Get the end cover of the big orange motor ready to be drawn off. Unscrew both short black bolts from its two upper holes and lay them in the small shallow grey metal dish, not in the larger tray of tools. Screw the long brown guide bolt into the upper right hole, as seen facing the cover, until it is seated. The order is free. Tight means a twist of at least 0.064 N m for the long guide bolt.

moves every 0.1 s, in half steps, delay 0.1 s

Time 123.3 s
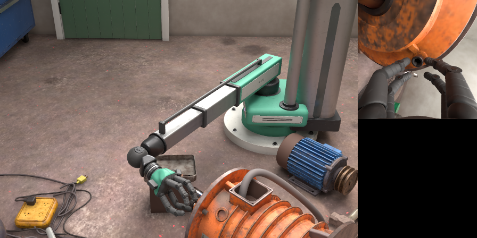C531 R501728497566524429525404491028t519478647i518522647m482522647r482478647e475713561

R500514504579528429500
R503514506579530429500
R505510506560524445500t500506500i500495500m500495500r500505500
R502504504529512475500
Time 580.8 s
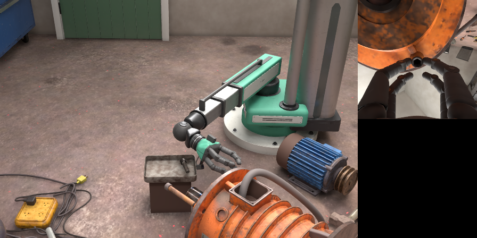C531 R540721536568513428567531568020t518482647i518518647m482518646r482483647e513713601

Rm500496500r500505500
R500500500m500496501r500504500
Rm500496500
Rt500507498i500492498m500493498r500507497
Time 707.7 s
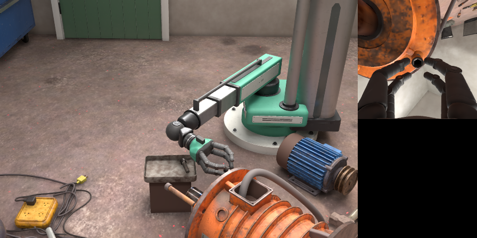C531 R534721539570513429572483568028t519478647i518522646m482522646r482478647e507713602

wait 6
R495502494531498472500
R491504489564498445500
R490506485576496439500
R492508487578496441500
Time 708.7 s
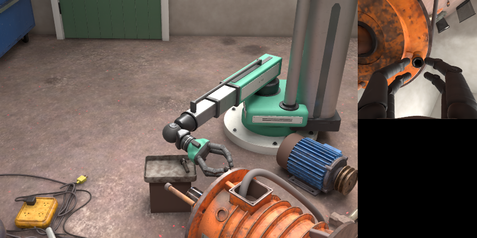C531 R533722537574514434561445557028t519478647i518522646m482522646r482478647e504713598

R491510493580512441500
R494512499580530443500
R496512504578538441500
R497514506576538439500
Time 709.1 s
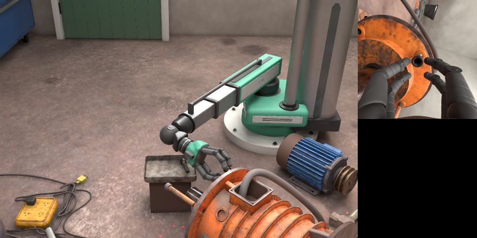C531 R532724536573518434528404505028t519478647i518522646m482522646r482478647e502713595

R499514506575532437500
R501514506573526435500
R503512506571524436500
R505510508571524436500
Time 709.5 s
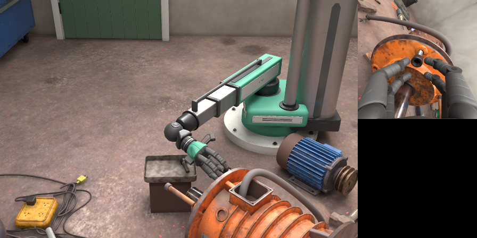C531 R531728537567523429477416451028t519478647i518522646m482522646r482478647e505713600

R507508511571526434500
R507506511566524438500t500505500i500496500m500496500r500505500
R505504508540514463500t500506500i500495500m500495500
R500502502515504488500r500506500
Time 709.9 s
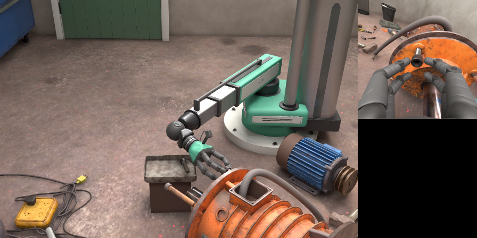C531 R533729539566526430438467429025t519480647i518521646m482521646r482480647e507713602

R500500500t500500499i500498500m500495500r500506500
Ri500501500m500495500r500506500
Rt500500499i500501500r500506500
Rm500495500r500506500
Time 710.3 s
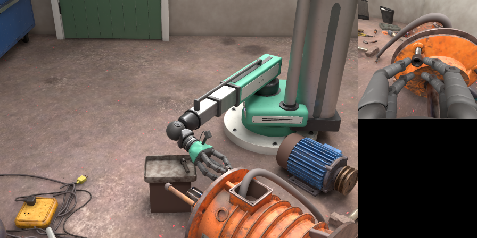C531 R533730539566527430437471428023t519480646i518520647m482515646r482486647e507713602

R500498500t499500500m500495500r500506500
Rm500495500r500506500
Rm500495500r500505500
Rm500495500
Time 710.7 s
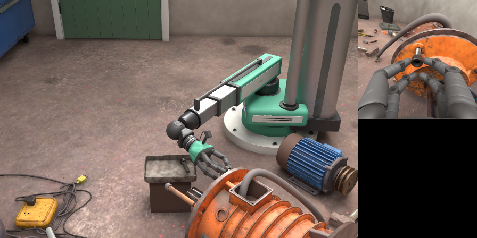C531 R533729539566527430437470428024t518480646i518520647m482510647r482493647e507713602

Rt501500500m500495500
Rt501509497i500486495m500488494r500513493
Rt501518492i500473488m500476485r500526484
Rt500525488i500465481m500467477r500535475
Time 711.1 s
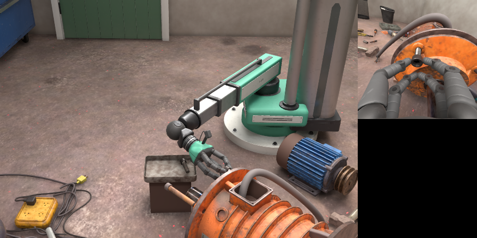C531 R533729539566527430437470428019t519482646i518517646m482506646r482495647e507713602

Ri500468483m500468479r500534477
R500500500494498505500m500469479
R495498494469490528500
R493494491444478555500
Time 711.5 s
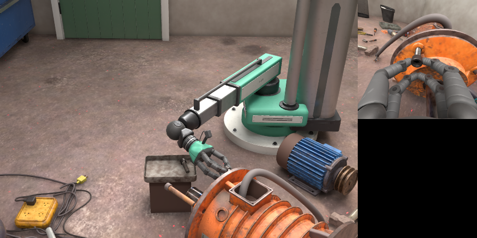C531 R533729539566527430439464429016t518483645i518516645m482506645r482496646e507713602

R493492491431474566500
R495490491429474566500
R497490492427476567500
R499488494425474569500
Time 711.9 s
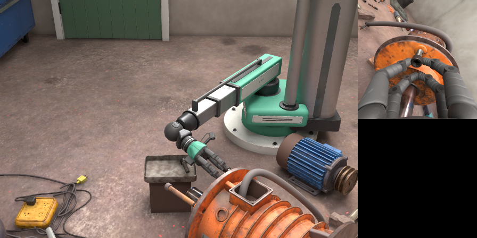C531 R531727537567523429482413455016t519483646i518515645m482506645r482496646e506713600

R501486494425466567500
R501488494426460563500
R502492496435462550500
R504494498446470538500
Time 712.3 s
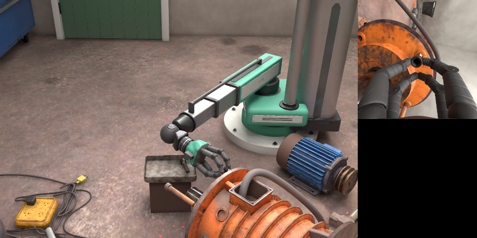C531 R532724536575518436532406511016t518483646i518515645m482506645r482496646e502713596

R502494500451482534500
R502494502453492533500
R505494506453500533500
R505494508455504533500
